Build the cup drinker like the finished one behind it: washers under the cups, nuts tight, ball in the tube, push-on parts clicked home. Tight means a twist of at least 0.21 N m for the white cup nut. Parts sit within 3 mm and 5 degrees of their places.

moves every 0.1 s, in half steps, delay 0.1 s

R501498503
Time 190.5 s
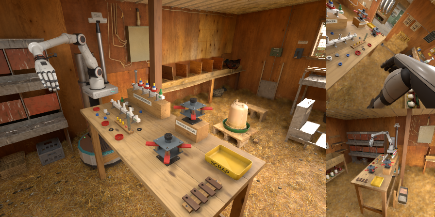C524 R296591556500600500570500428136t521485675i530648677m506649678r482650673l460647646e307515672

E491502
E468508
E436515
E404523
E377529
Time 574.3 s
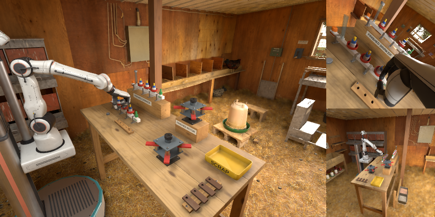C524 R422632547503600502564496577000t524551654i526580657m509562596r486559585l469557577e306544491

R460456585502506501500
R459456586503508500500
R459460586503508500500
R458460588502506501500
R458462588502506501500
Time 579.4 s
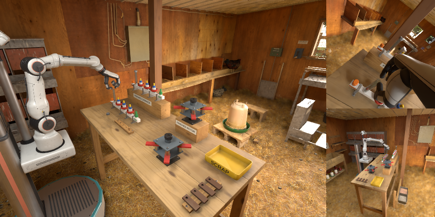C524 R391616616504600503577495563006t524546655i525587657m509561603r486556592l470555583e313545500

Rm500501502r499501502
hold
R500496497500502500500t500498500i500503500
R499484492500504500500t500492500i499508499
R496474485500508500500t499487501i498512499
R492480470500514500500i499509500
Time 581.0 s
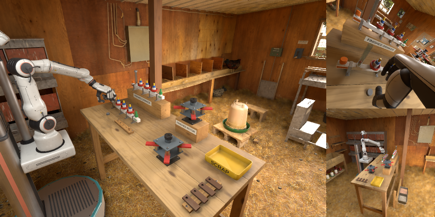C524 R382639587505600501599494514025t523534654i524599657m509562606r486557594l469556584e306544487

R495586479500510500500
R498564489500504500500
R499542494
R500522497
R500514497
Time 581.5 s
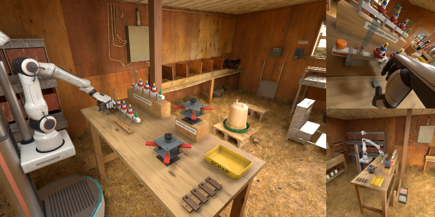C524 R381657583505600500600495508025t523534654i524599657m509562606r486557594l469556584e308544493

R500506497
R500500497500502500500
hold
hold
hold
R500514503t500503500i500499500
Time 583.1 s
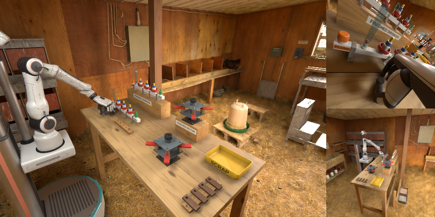C524 R381665584505600500600495507013t524542655i524591657m509561605r486557594l469556585e311544498

Rt500499500i500499500
Rt501504498i501494497m500501498r500500497l501500498
Rt501511495i502489494m500500495r500500496l501500496
Rt502514494i503487493r500500496
Rt501513495i502488495m500500495r500500496l501501496
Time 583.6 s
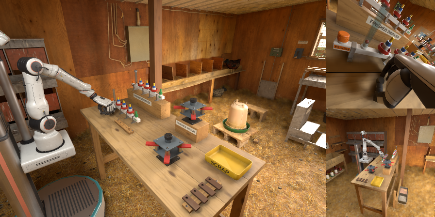C524 R381665584505600500600495507010t524543654i525588656m509562602r486557592l470556583e311544498

Rt501514495i502487495m500500496r500500496l501501496
Rm500500496r500500496
Rm500500496r500501496l500501497
Rm500500496r500501496l500501497
R501496498m500500496r500501496l500501497
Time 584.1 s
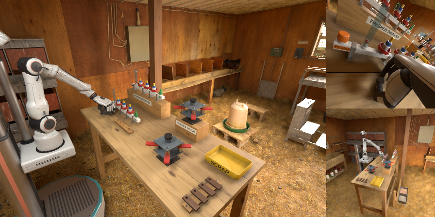C524 R381665584505600500600495507009t524544654i525588656m509562595r486557585l470557577e311544498

R501482498m500501496r499501497l500501497
R500464500
R500440503500498500500m500502498r499502498l500501498
R503422507500494500500
R505408513500490500500
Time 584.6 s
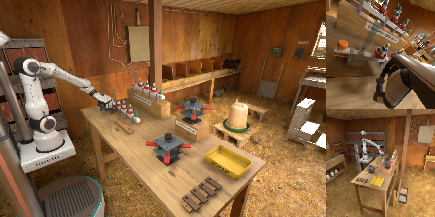C524 R381655585505600500600494508010t524544654i525588656m509564589r486559580l469559573e309544494

R507400522500486500500r500502499
R510400531499482502500
R513404541499478502500
R516410548500474500500
R517414553500470500500
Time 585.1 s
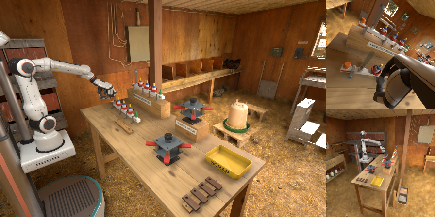C524 R384629594505600501597495525011t524544654i525588656m509564589r486561579l469559572e306544488

R517420559500466500500
R519428560503464500500
R519436560503464500500
R517448553503468500500
R514468539503478500500
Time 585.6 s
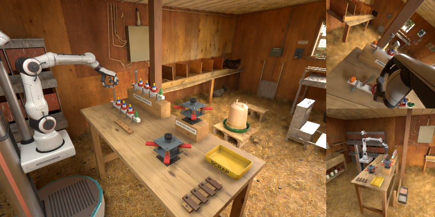C524 R389609610505600501584495554011t524544654i525588656m509564589r486561579l469559572e310544495

R510484524503486500500
R505496513503492500500
R503498507503494500500
hold
R500500497
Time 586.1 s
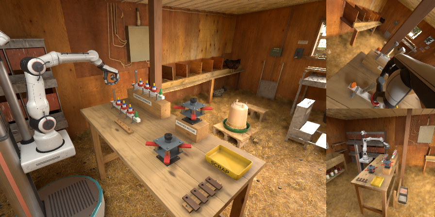C524 R391606616505600503577495563011t524544654i525588656m509564589r486561579l469559572e313545500

hold
hold
hold
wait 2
R496502495506500495500
R496510492511500488500
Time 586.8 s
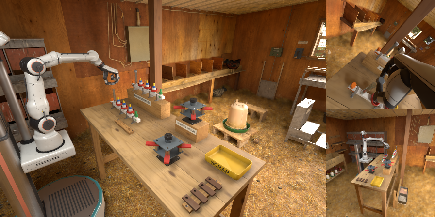C524 R390606616505600503577495563011t524544654i525588656m509564589r486561579l469559572e313545500

R496524492511500488500
R496536495507500490500
R498536496503500495500
R498526496
R500520497
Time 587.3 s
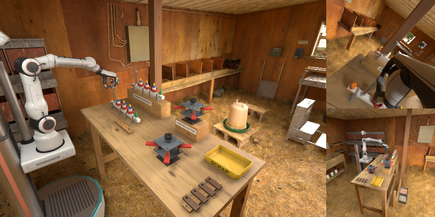C524 R390614615513599510576483563011t524544654i525588656m509564589r486561579l469559572e309544494

R501514498
R503508500
R504502501
R506498502
R506498502
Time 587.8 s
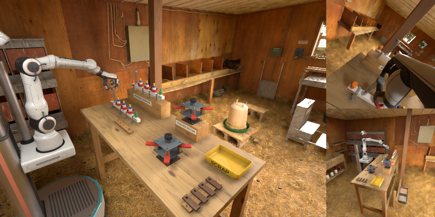C524 R391617616513599510576483562011t524544654i525588656m509564589r486561579l469559572e310544495

R504500501495500507500t502515494
R503502500490500510500
R503504500489500512500
R501504498493500510500
R500502497497500505500
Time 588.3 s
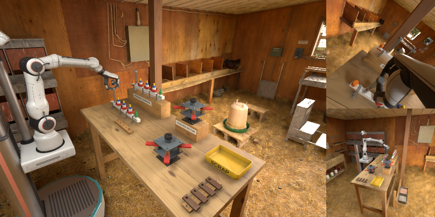C524 R391617616506600504577493563011t524544654i525587656m509564589r486561579l469559572e312544499

hold
hold
hold
R500502497t503523489i504480490m500500501r500500501l500500501
R500504497t505532483i506473484
R501510498i506472484
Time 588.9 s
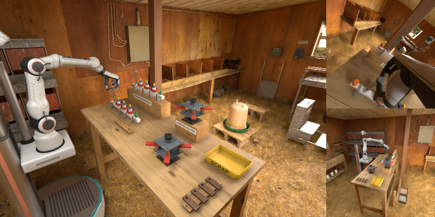C524 R391618616505600503577494563010t525544654i525587656m509564590r486561580l469559572e313545500

R501516498t504533482i506471483m500500499r500500499l501500500
R501520498
R501528498
R501532498t504532484i506470482
R503536500
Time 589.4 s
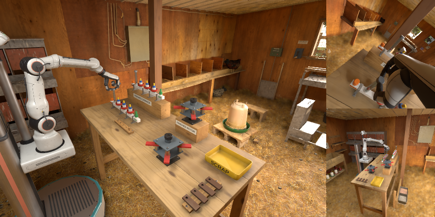C524 R391619616505600504577494563010t525544653i525588655m509564589r486561580l469559572e313544500

R503536500
hold
hold
R501520498t503529488i505473486
R501506498t503526490i504476488
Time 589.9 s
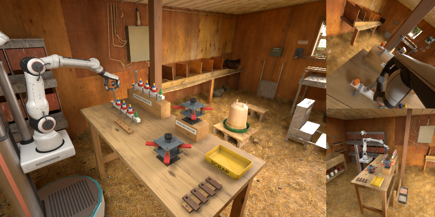C524 R391619616505600504577494563010t525544652i525587655m509564589r486561580l469559572e313545500

R501498498t503524491i504477489
R501492498500500500500t502522491i501479489
R500492500i499480490
Rt503521491
Rt504520491i504481490
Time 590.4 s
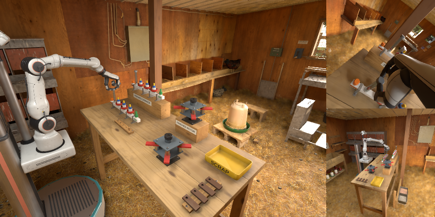C524 R391619616504600503577496563010t523544654i525587656m509564589r486561580l469559572e313545501

Ri503481490
Rt502515493i501486493
R500496497t500505498i500495498
R500498497t500499500i501500500
Rt500499500i501501500
Rt500499500i500501500
Rt500498500i500502500
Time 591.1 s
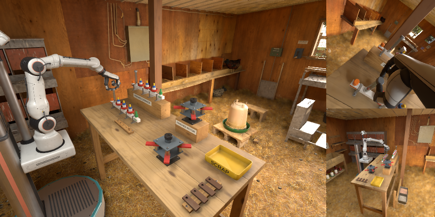C524 R391619616504600503577495563014t524542655i526589657m509564589r486561580l469559572e313545500

Rt500496499i500505499m500499503r500499502l500499502
Rt500496500i499505499m500499508r500498506l500500504
R500500497t500499500m500497510r500498504l500499505
Ri499500500m500499510r500498509l501499504
Rm500500507l502496505
R500490497m500501505r500499506l501498506
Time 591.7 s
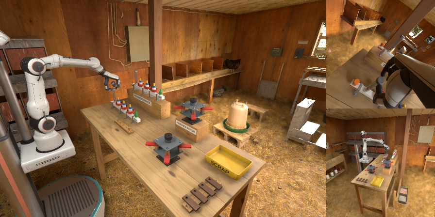C524 R391619616504600503577495563018t524538655i525595656m509561598r486559585l469558577e313545500

R500472497r500500503l501498504
R498458496t499495500i499506500l500500503
R496454492t498489507i497511507r500500501
R487458481t495487515i497515517
R472462466499500502500t499487519i499509517m500500501
